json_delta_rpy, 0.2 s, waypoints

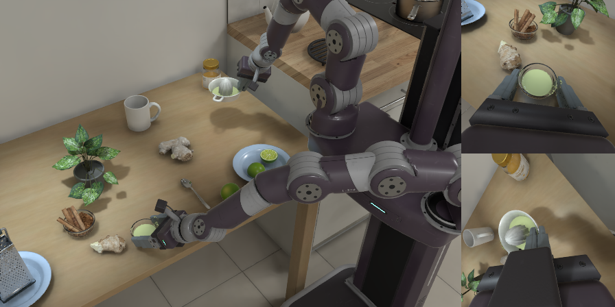R 51 -588 139, 6 -51 -86, -83 45 -32, 5. L 558 -314 28, 38 -76 -52, -90 -44 -1, 73. Camera 898 534 1065, -44 -61 -65, -82 58 1

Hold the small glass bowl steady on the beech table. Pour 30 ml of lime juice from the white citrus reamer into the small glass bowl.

{"right": {"position": {"x": -23.5, "y": -18.1, "z": -5.0}, "rotation": {"roll": -0.4, "pitch": 0.2, "yaw": -9.0}, "grip": 0.00}, "left": {"position": {"x": -0.4, "y": 0.2, "z": -1.1}, "rotation": {"roll": 0.1, "pitch": 0.1, "yaw": 0.0}, "grip": 0.74}}
